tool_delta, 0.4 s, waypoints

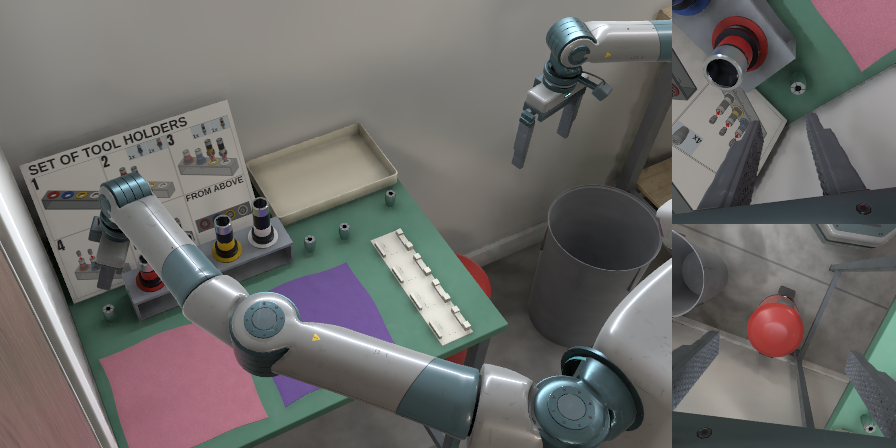R 430 1157 1177, 0 100 0, -77 0 -64, 128. L -414 1219 899, -33 94 12, -7 11 -99, 44. Base. Camera 1366, 1 77 64, 100 -1 0

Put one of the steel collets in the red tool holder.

R500500500 L509520587493489514500
